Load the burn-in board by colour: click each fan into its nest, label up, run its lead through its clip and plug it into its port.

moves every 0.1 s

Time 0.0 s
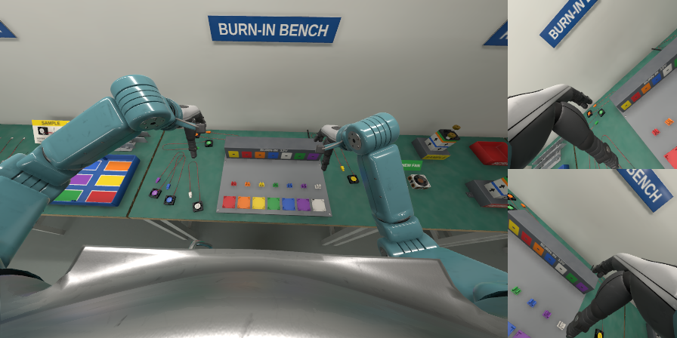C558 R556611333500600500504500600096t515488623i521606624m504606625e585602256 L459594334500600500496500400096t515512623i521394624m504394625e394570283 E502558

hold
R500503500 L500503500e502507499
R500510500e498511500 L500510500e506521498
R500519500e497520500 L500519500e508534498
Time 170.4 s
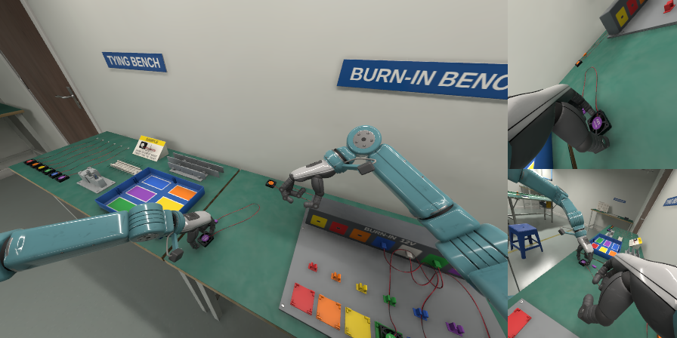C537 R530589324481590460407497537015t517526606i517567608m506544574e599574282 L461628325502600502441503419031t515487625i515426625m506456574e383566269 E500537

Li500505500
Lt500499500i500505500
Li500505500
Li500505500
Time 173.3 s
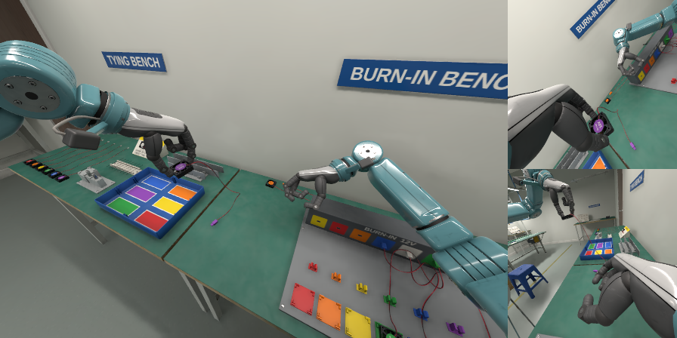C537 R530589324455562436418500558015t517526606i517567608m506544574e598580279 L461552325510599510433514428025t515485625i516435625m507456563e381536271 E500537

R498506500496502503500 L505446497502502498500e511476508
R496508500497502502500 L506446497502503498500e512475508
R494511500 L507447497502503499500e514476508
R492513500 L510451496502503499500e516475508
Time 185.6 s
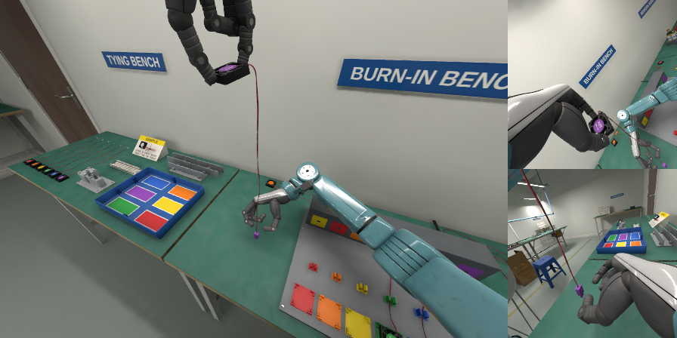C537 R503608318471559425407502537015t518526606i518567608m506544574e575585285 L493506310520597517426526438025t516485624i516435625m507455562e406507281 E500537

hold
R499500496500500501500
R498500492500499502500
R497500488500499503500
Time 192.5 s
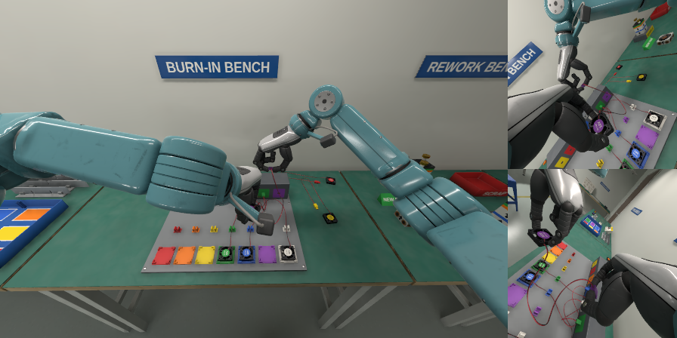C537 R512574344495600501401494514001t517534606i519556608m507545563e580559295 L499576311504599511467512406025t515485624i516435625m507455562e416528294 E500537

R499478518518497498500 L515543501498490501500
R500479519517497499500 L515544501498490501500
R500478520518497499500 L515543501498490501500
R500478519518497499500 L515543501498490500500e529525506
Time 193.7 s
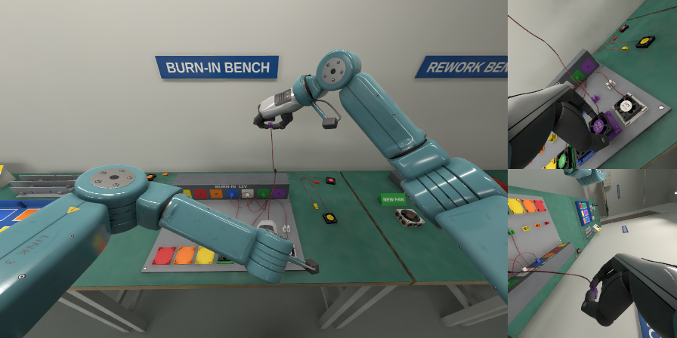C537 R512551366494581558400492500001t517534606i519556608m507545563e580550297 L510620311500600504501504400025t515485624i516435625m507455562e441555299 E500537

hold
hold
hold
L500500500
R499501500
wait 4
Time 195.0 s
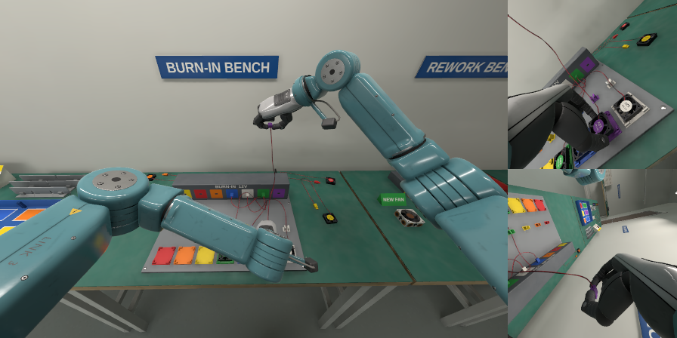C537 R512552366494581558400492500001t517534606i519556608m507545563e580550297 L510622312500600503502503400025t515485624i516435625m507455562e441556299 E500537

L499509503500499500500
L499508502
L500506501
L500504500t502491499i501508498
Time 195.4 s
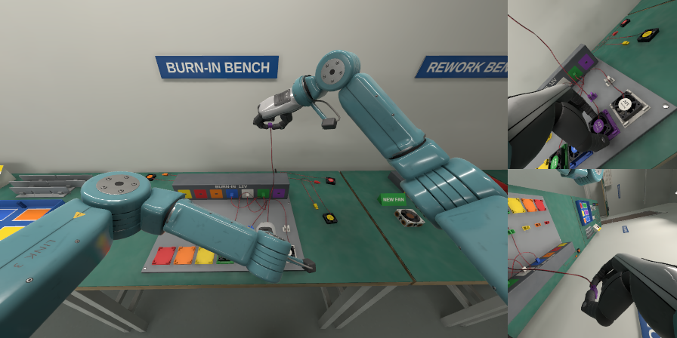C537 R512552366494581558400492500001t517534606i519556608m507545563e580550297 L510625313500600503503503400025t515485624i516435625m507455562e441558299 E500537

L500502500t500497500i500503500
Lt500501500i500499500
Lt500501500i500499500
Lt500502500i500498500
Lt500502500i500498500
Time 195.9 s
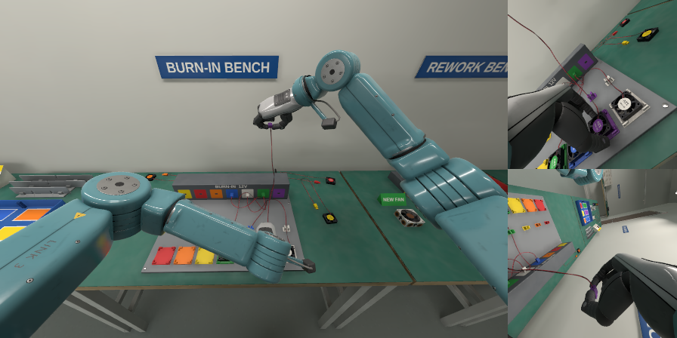C537 R512552366494581558400492500001t517534606i519556608m507545563e580550297 L510626313500600503503503400028t515487624i515433626m507455562e441558298 E500537

Lt500505500i500493500m500501502
Lt500503500i500490500m500501506
Lt500501500
Lt500498500m500500506
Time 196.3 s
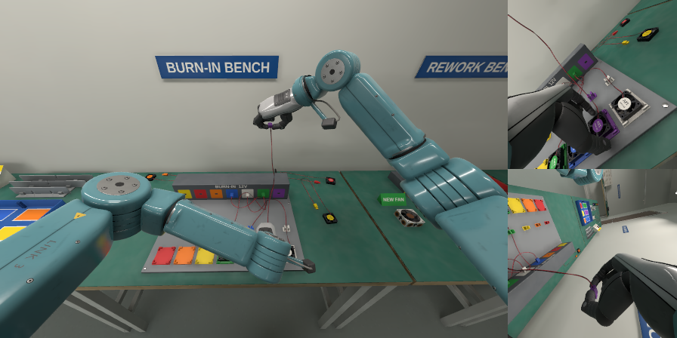C537 R512552366494581558400492500001t517534606i519556608m507545563e580550297 L510626313500600503503503400036t515490624i515424626m507456567e441558298 E500537

Lt500496500m500500506
L500498499t500495500e501496501
L500496498t500496500m500500503e501494501
L501493497500501500500
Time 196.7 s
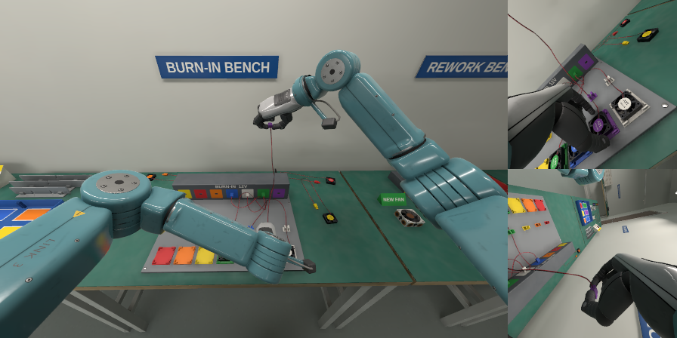C537 R512552366494581558400492500001t517534606i519556608m507545563e580550297 L510625313500600503503503400032t515486624i515422626m507456573e441557299 E500537

L501491497
L501492497500501500500t500499500
L500494498500501500500
L500497499
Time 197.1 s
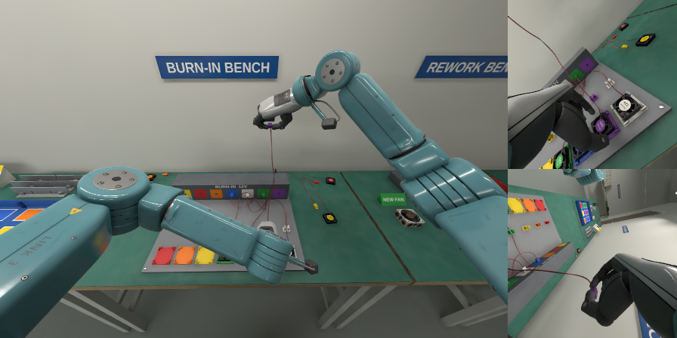C537 R512552366494581558400492500001t517534606i519556608m507545563e580550297 L510622312500600503501503400030t515485624i515422626m507456574e441556299 E500537

hold
Lt500497500i500503500
Lt500492500i500509500
Lt500488500i500512500
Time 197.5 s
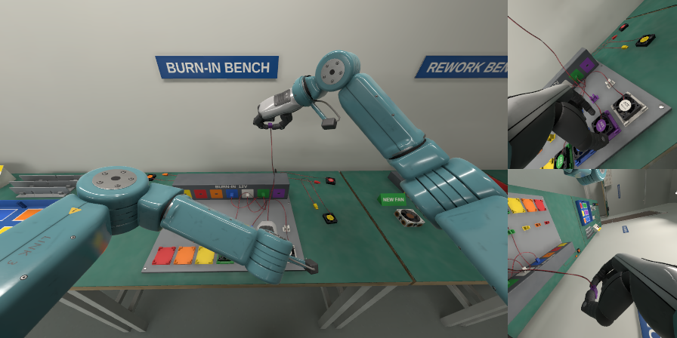C537 R512552366494581558400492500001t517534606i519556608m507545563e580550297 L510622312500600503501503400026t515482625i515426626m507456574e441555299 E500537

Lt500489500i500512500
Lt500494500i500507500
Lt500496500
Lt500499499i500503499
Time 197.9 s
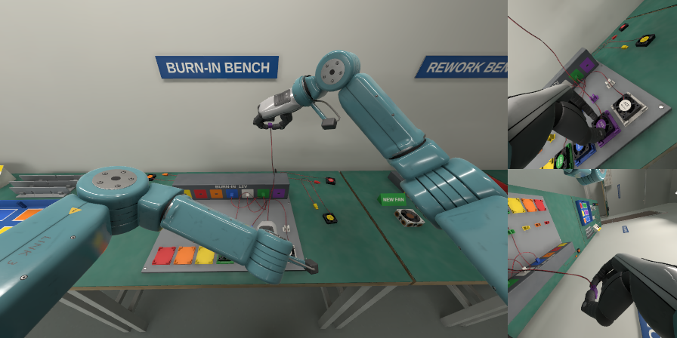C537 R512552366494581558400492500001t517534606i519556608m507545563e580550297 L510622312500600503501503400010t516471625i515437626m507456574e441555299 E500537

Lt500495498i501507498m500500499
L500501500t500499500i500501500m500500501
L500504500t500497499i500503499m499500500
L500507500t500494499i501505498m500500497
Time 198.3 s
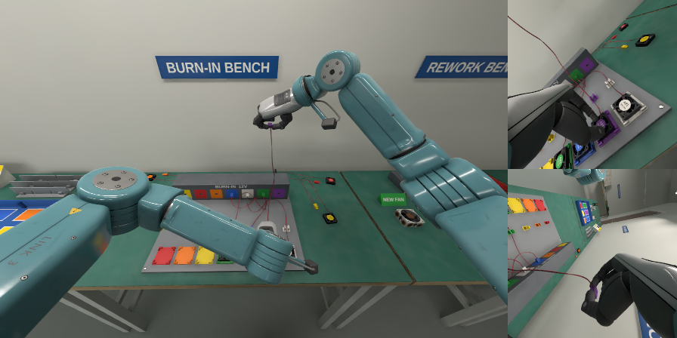C537 R512552366494581558400492500001t517534606i519556608m507545563e580550297 L510622312500600503501503400005t516469624i516441625m506456574e441556299 E500537

L500510500t500500501i500497501m500500501
L499512500t499502501m500500501
L499516500t499504502i498492502
L499519501t499506502i498492502
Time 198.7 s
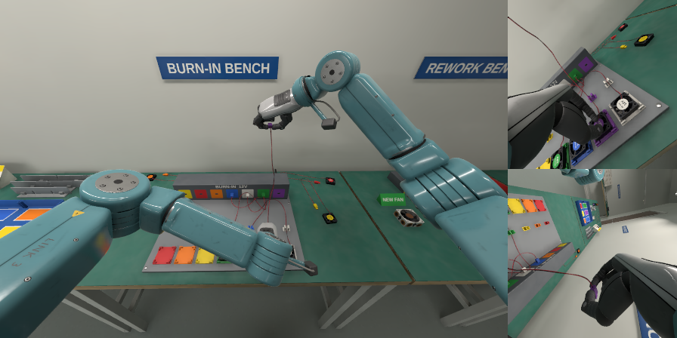C537 R512552366494581559400493500001t517534606i519556608m507545563e580551297 L511623312501600504501504400001t514465623i516442625m506456574e441557299 E500537

L498519501i498492501
Lt501507503
Lt502508503i499492502
Lt503509503i499493502
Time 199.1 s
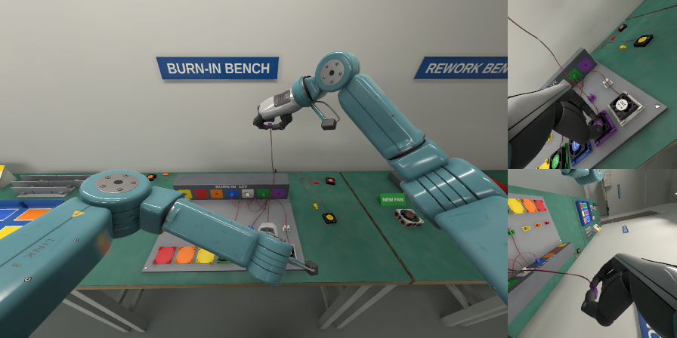C537 R512552366494581559400493500001t517534606i519556608m507545563e580551297 L511623312501600503500503400002t513464623i515439625m506456574e441557300 E500537

L497518501t503514503i499490501
L497511501t503515503i498488501
L497501501t503517503e501496501
L498486500t503517502i500496500e499488502
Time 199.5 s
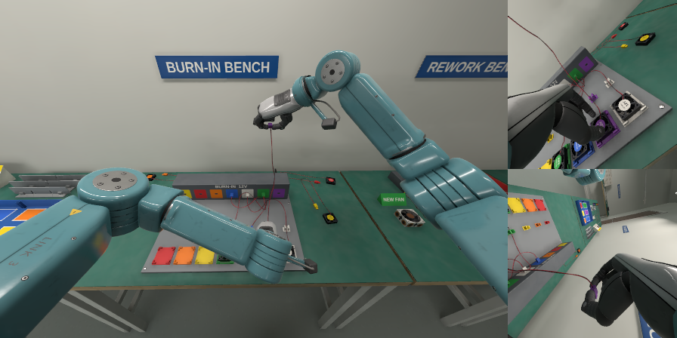C537 R512552366494581558400492500001t517534606i519556608m507545563e580550296 L510622312500600502501502400017t516474625i514428626m506456574e441556299 E500537

L497471500501501500500t500503501i501505499e494481502
L488469507501506500500t499489499i501508499
L477479514500510500500t498488499i500506500
L470489520500514500500t499491499i500505500
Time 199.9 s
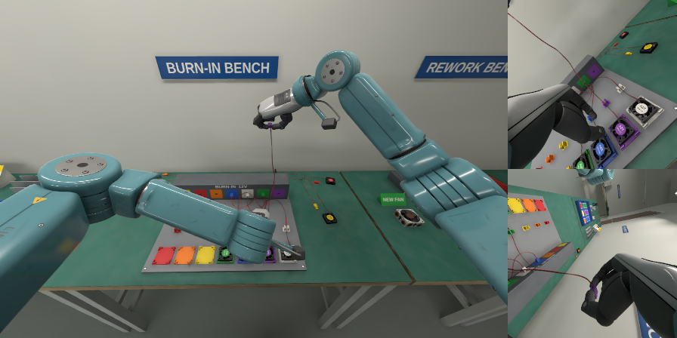C537 R512552366494581558400492500001t517534606i519556608m507545563e580550297 L504612316501600503491503401008t516468625i515435625m506456574e433549299 E500537

L470494521500517500500t499494499i500505500
L477497517500518500500t500495500i501505500
L485498513500518500500t500496500i501505500e471489492
L490499511500518500500t500496500i501505500
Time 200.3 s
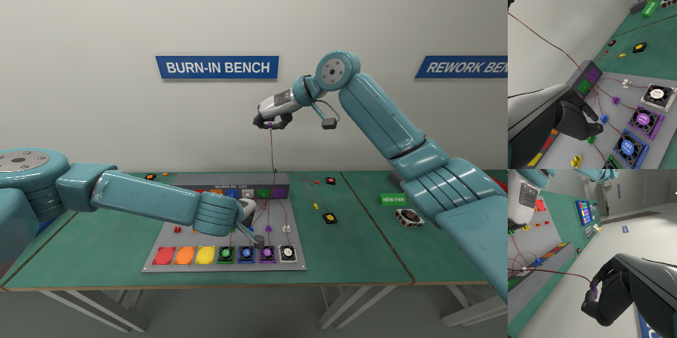C537 R512551366494581558400492500001t517534606i519556608m507545563e580550297 L495610322501600503464503407000t515462625i516441626m506456574e416544296 E500537

L492500511500518500500t500495500i500505500
L492500510500519500500t500495500i500505500
L492500509500519500500i500505500
L492499510500518500500t500498499i500503499
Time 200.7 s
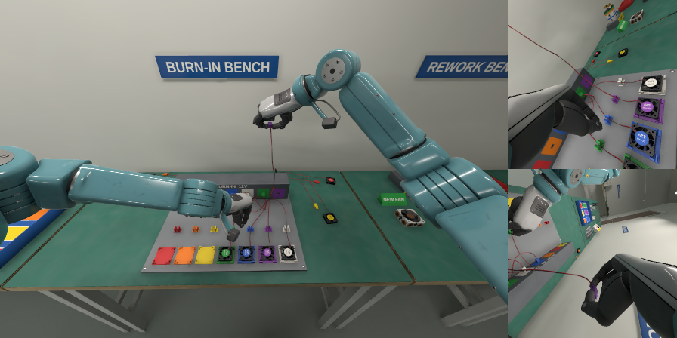C537 R512551366494581558400492500001t517534606i519556608m507545563e580550297 L492610327502600503440503420000t515458625i516446626m506456574e408541293 E500537

L492499510500518500500t500493498i501507498m500500499
L491500510500519500500t500494498i501505498m500500497e492487495
L491500510500519500500
L492499510500518500500m500500497
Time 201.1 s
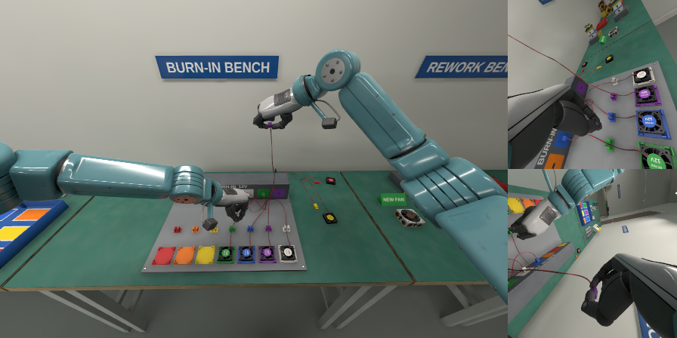C537 R512551366494581558400492500001t517534606i519556608m507545563e580550297 L488610331502600502421503439000t515457624i516446626m506456571e405537291 E500537

L492499510500518500500m500500497
L492499511500519500500
L492499510500518500500t500496499i501504499
L494500507500515500500m500500499
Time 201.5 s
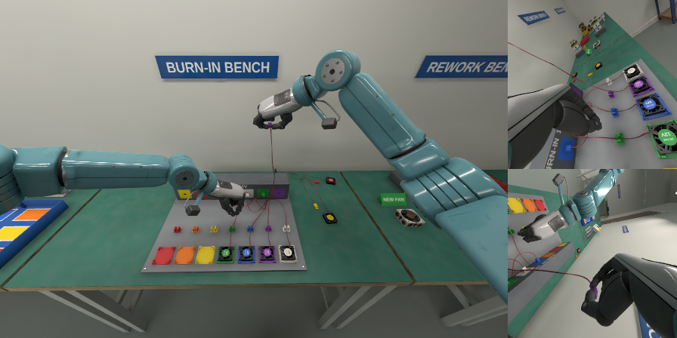C537 R512551366494581558400492500001t517534606i519556608m507545563e580550297 L485609335503600501408503461000t515457624i517446626m506456569e404537290 E500537

L495500505500511500500
L498500502500506500500t500496498
hold
L500501500
Li500504499
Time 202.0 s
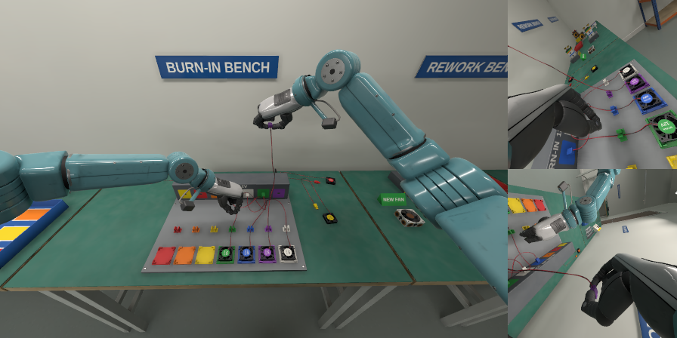C537 R512551366494581558400492500001t517534606i519556608m507545563e580550297 L484609336503600501405504468000t515457624i517446626m506456568e403541290 E500537

Li500503499
L502500499
L509501496501501500500t500497499e506495503
L518503493502502499500e510495505
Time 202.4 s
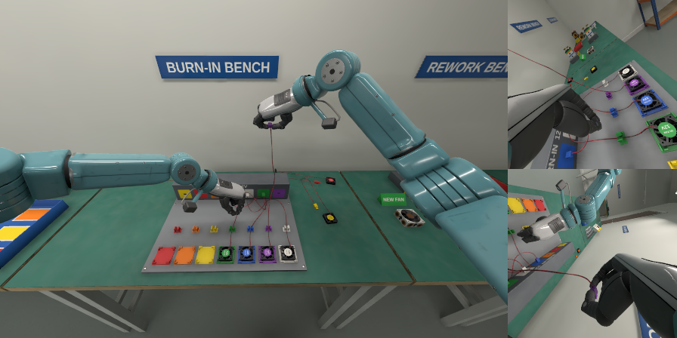C537 R512551366494581558400492500001t517534606i519556608m507545563e580550297 L487610335504600502405504469000t515458624i516446626m506456568e405540291 E500537

R500500500501500500500 L529506489504503499500e517495508
L538508486505503499500i501503499e524495511
L542508485506503498500e529494512
R500500500501499500500 L541508486505504498500e531495511
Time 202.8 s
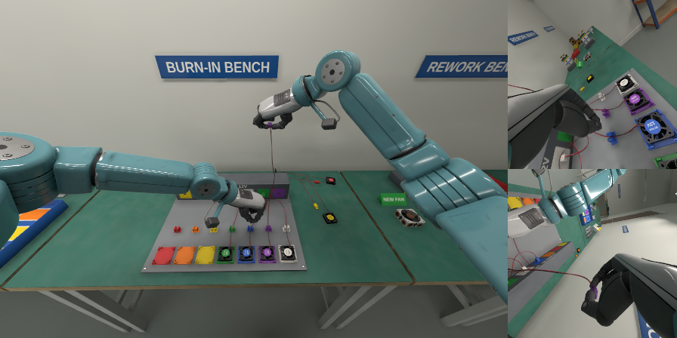C537 R512551366494580559400493500001t517534606i519556608m507545563e580550296 L502613330506599509404508474000t515458624i517446626m506456568e414538295 E500537

R500500500 L535509492504503498500
R500501499501500500500 L526510500503502499500
R500501500501500501500 L515510508502501499500
L506510513
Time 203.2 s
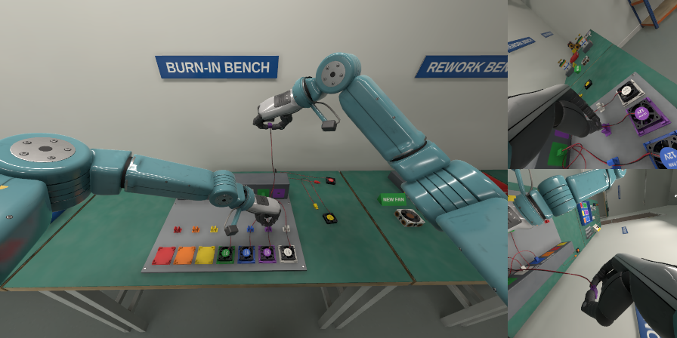C537 R512552366493579561400492499001t517534606i519556608m507545563e580551296 L512617331507599512403510477000t515458624i517446626m506456568e424540298 E500537

R500502501501500500500 L502509514
R500504501 L501508513
R500508501 L501508512t500495498i500505498
R500511502 L501508510t501491497i501509497m500500499
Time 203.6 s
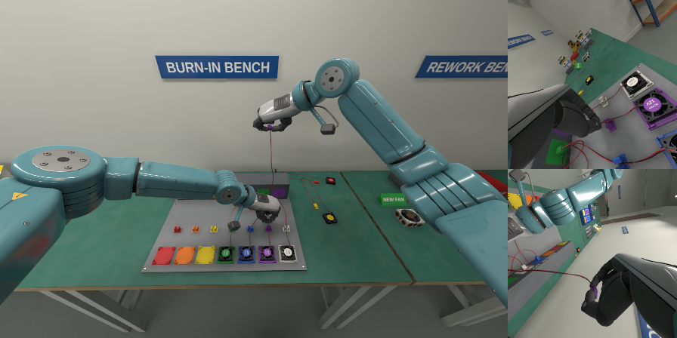C537 R512554366493579561400492499001t517534606i519556608m507545563e581552296 L513621336508599512403510477000t515457624i517447625m506456568e426545299 E500537

R500514503 L501509507t501490496i501510496m500500497
R500517504 L500510504t501490497
R500522506 L500510502m500500497
R500528507 L500508501m500499498
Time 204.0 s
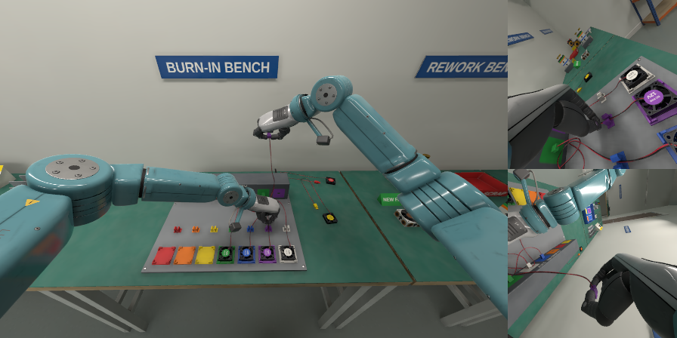C537 R512562369493579561400492499001t517534606i519556608m507545563e581557295 L513625338508599512403510477000t514457624i516447625m506456565e427549299 E500537

R500537508e503516496 L500506500t502489496m500499498
R500544508 L500502500i502511496
R502547505 L500493500m500500499e500492500
R505547501500499500500 L499484500t502490497i502510497e498486500
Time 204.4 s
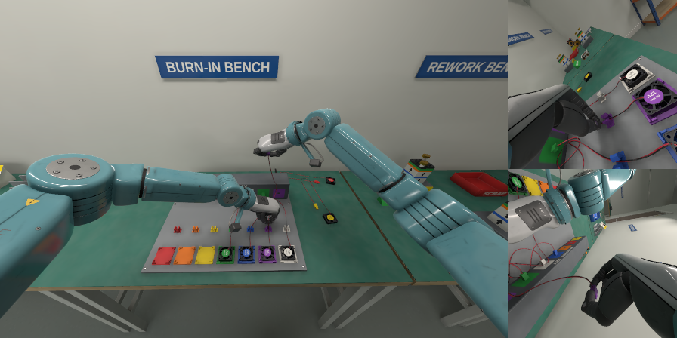C537 R512581371493579561400492499001t517534606i519556608m507545563e582565293 L513624338508599513403511477000t515456624i517447626m506455563e428549299 E500537

R512542492500497501500 L494476500499499500500t501499500i500502499m500500502e492481499
R519538484500496502500 L486473500499496500500t501517501i499486500m500503505e485479498
R522534479499495502500 L471477500498492501500t500529501i498475500m500501509e475477494
R522533478499495502500 L456483499496489501500t500527500i499476500e465478489
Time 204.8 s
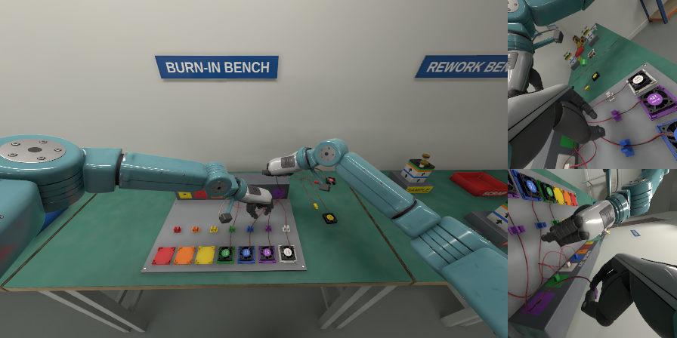C537 R520597364488579560401490493001t517534606i519556608m507545563e590575286 L504614338506599511405509469018t515476625i515429626m506457570e421540297 E500537

R518533482499495502500 L446486500495487501500m500500505e460482485
R513536487 L444487500495487501500m500500503e460485482
R507538494499498501500 L444487500495487501500e461487479
R502538500 L446488500495487501500i500499500e463489477
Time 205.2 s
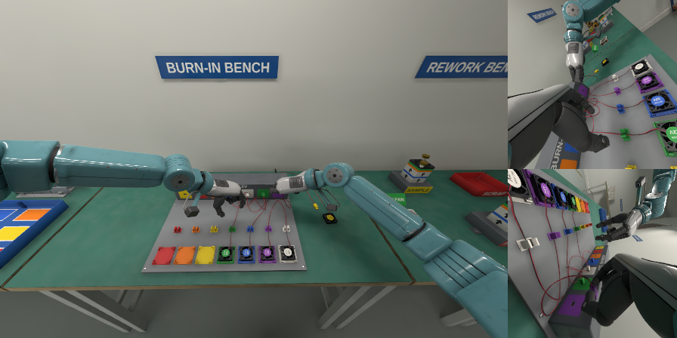C537 R525613360483579559401487489001t517534606i519556608m507545563e595583278 L480608338504600505413506451033t515486625i515420626m506457574e404533290 E500537

R500535504 L456491500496489501500
R500530505 L469493500497492500500
R501520505 L484497500
R500511504
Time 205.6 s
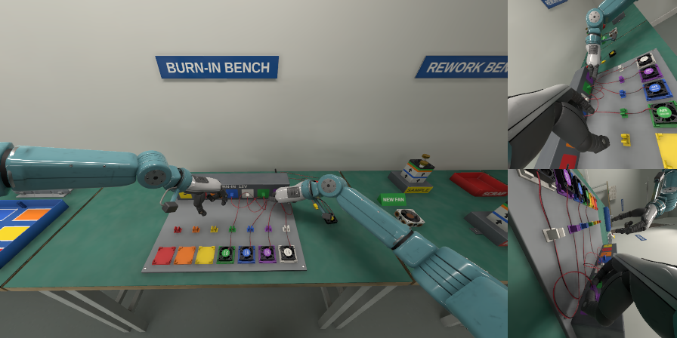C537 R525623362483579558401487489001t517534606i519556608m507545563e591587277 L469606337503600502418504442034t515487624i515420626m506457574e394532283 E500537

R500505503
hold
hold
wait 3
R500499501 L499499501
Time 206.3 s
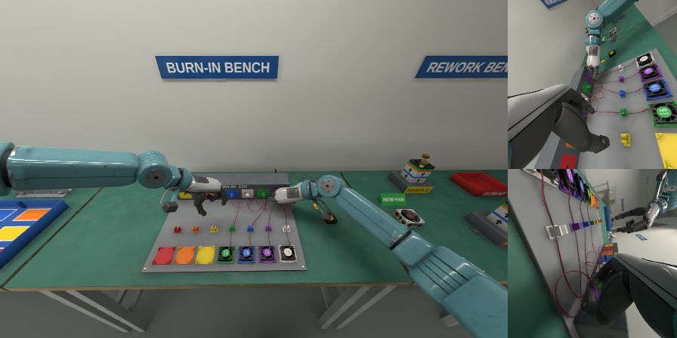C537 R525624362483579558401487489001t517534606i519556608m507545563e590587278 L469606337503600502418504442034t515487624i515420626m506457574e394532283 E500537

hold
hold
hold
R500499502
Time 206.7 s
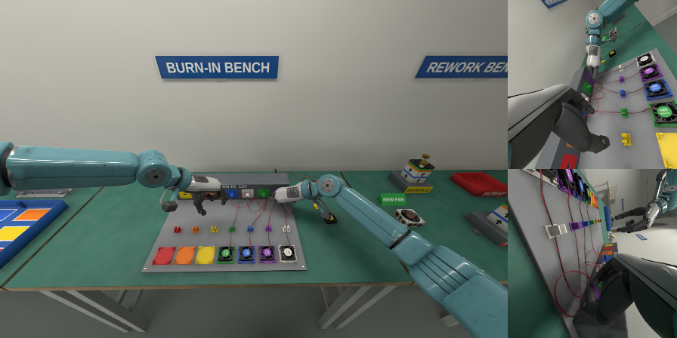C537 R525624363483579558401487489001t517534606i519556608m507545563e590587278 L469606338503600502418504442034t515487624i515420626m506457574e394532283 E500537

R501499504
R500499504
R500500504
R500500504
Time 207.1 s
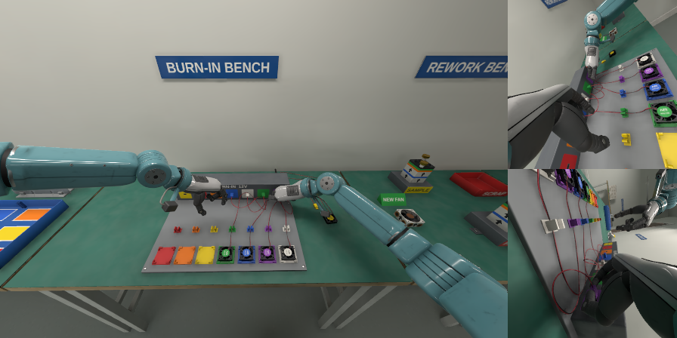C537 R525624365483579558401487489001t517534606i519556608m507545563e589587279 L469606338503600502418504442034t515487624i515420626m506457574e394532283 E500537

R501500503
hold
R502500501
R502500501
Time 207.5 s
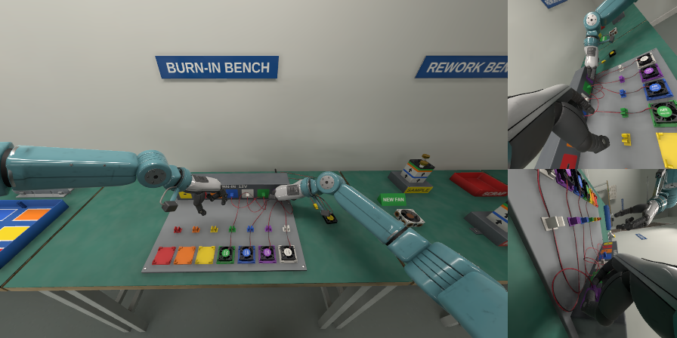C537 R525624365483579558401487489001t517534606i519556608m507545563e589586279 L469606338503600502418504442034t515487624i515420626m506457574e394532283 E500537

R502500501
R502500502500501500500
R501500502500502500500
R500499502500503500500
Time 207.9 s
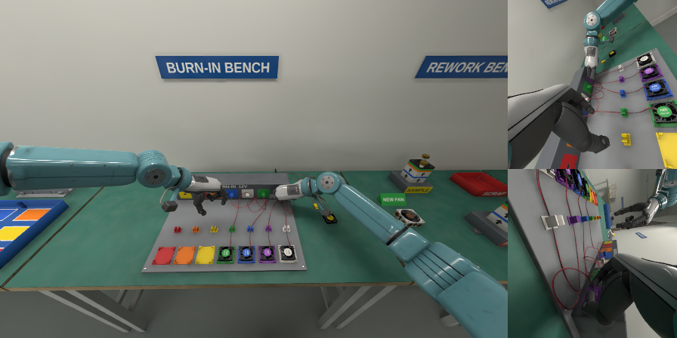C537 R525624366484580559401487491001t517534606i519556607m507545563e589586279 L469606338503600502418504442034t515487624i515420626m506457574e394532283 E500537

R499499502500504500500
R499500503500505500500
R499500503501504500500
hold
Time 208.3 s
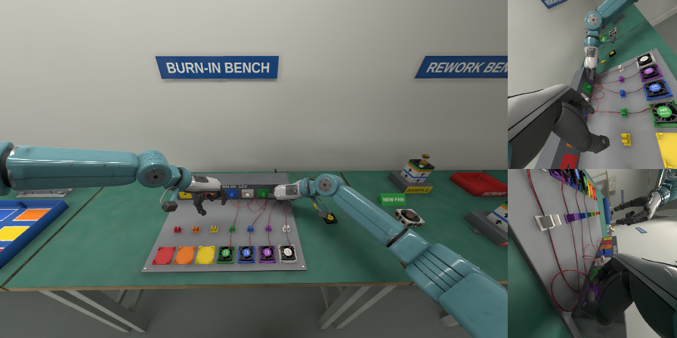C537 R525624366488579560401488496001t518534606i519556607m507545563e589587279 L469606338503600502418504442034t515487624i515420626m506457574e394532283 E500537

R500499502500501500500
hold
hold
R501499503t502509496i502490494
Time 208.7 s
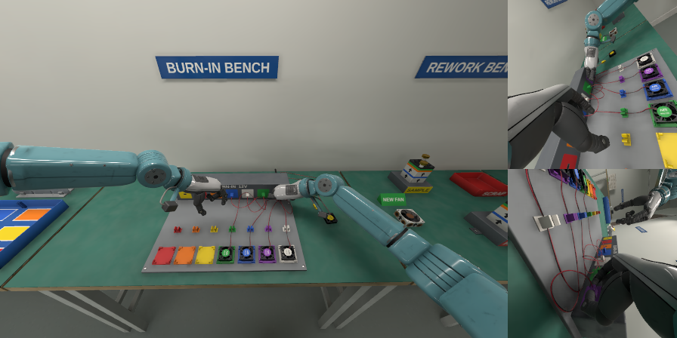C537 R525624366488580559401488496001t518534606i519556607m507545563e589587279 L469606338503600502418504442034t515487624i515420626m506457574e394532283 E500537

R501499503500498500500t503516491i504484489m500500501
R501499504500497500500t503520488i505481486
R501499504500496501500
R502499505500495502500t502520489i504480487m500500499
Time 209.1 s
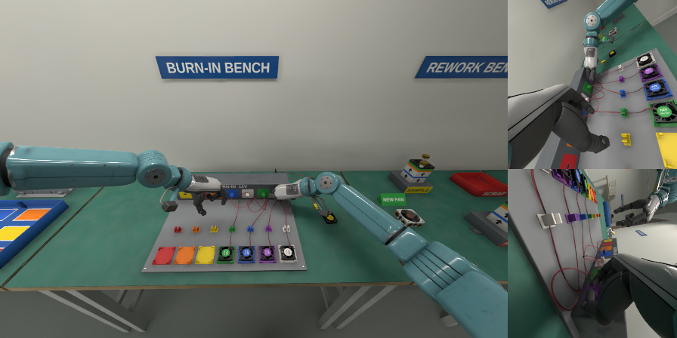C537 R525624366484580558401487491000t519535605i519555607m507545564e588586280 L469606338503600502418504442034t515487624i515420626m506457574e394532283 E500537

R502499506501495503500
R502498506501496499500
R502498506501496494500
R501498507500496496500
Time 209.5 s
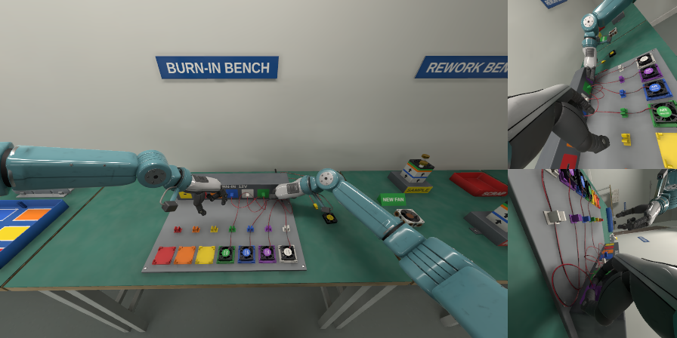C537 R525624367483580558402491484000t519535605i519555607m507545563e587585281 L469605338503600502418504442034t515487624i515420626m506457574e394532283 E500537

R501498508500497501500
R502498508500497503500
R502498509500497502500
R502498510501497501500
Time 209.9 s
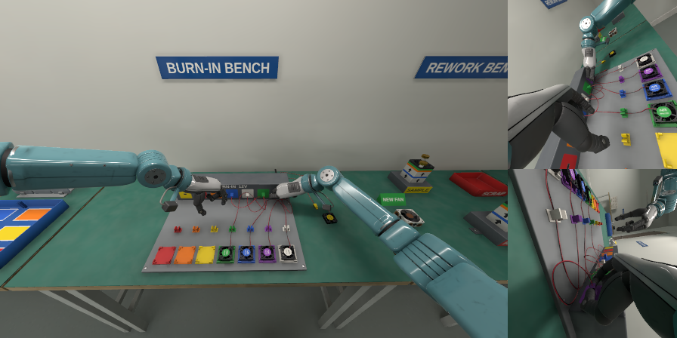C537 R525624368478580556403488479000t520536604i519556608m507545563e585584283 L469605338503600502418504442034t515487624i515420626m506457574e394532284 E500537

R502498510501497500500
hold
hold
hold
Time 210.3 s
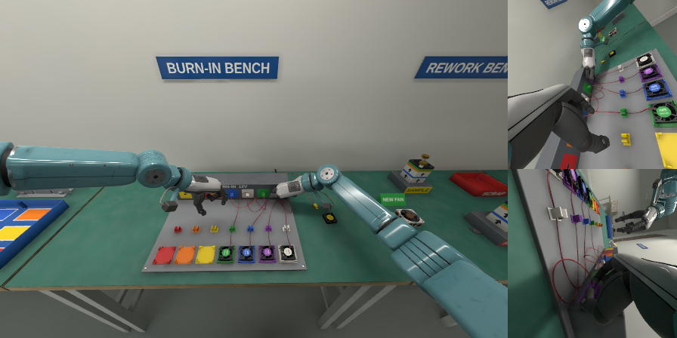C537 R525624368477580556403488477000t522537604i519556608m507545563e583584284 L469605338503600502418504442034t515487624i515420626m506457574e394532284 E500537

hold
R502500505500504500500
R502500502500508500500
R501500499500508500500
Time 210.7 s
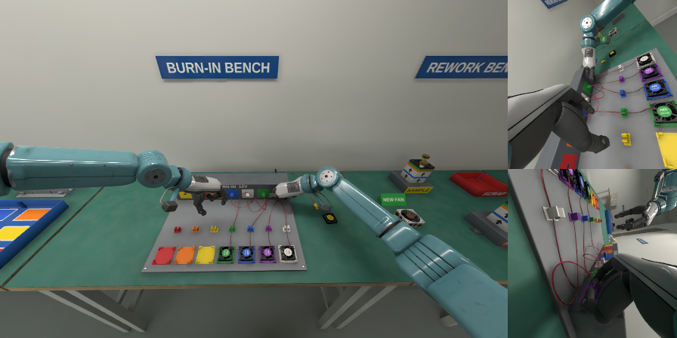C537 R525624368481580558402488484000t520537604i519556609m507545563e585585282 L469606338503600502418504442034t515487624i515420626m506457574e394532283 E500537

R501500497500507500500t500514493i503483489
R500500498500505500500t501505498i501493497
Rt501500499i500500499
Rt501499499i500501499
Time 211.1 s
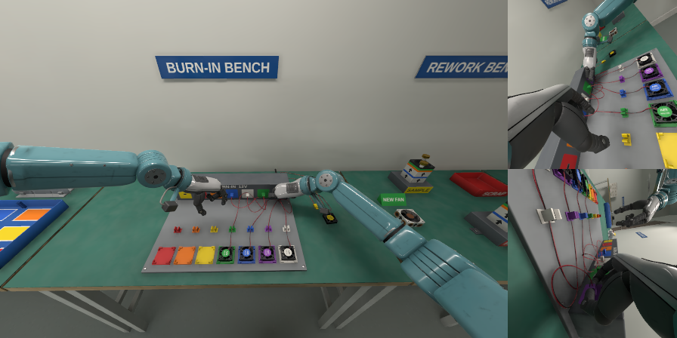C537 R525623367485579559401488490002t520535605i519559610m507545563e587586281 L469606338503600502418504442034t515487624i515420626m506457574e394532283 E500537

Rt501499500i500501499
Rt501498500i500501499
Rt501494500i500505499m500500502
Rt498488502i499510498m500499506
Rt497492502m500498507
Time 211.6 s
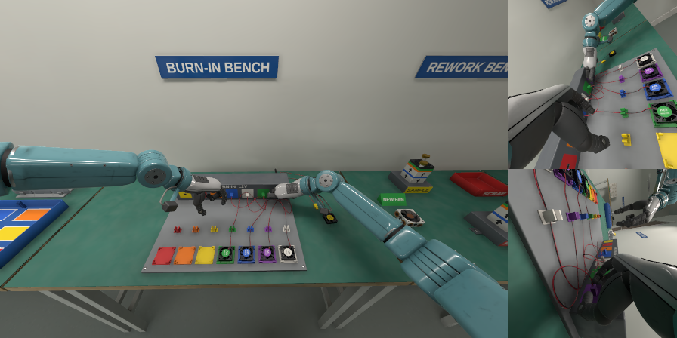C537 R525624367485580559401488490014t520526606i518566608m507544567e587586280 L469606338503600502418504442034t515487624i515420626m506457574e394532283 E500537

Rt497498501i499504500m500499507
R500499499m500500505
R500496496499501499500m500500504 L500496500
R499493492498503498500i500499500 L500491500
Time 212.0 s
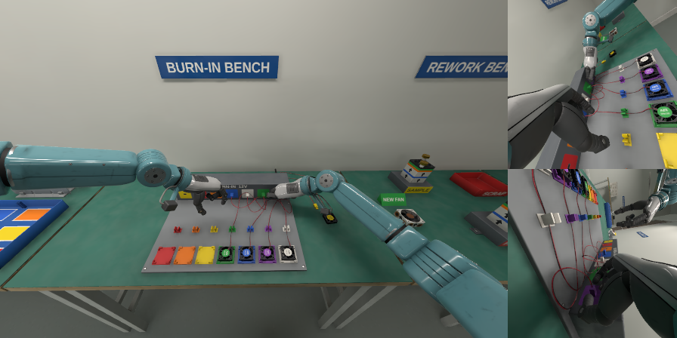C537 R525622366486580558401489491015t517526606i517568608m507543573e588586280 L469604338503600502418504442034t515487624i515420626m506457574e394531283 E500537

R498487487496505498500e514493498 L500485500
R499481483494506497500 L500482500
R499470484490504497500 L500480500
R499459486486501498500 L500479500
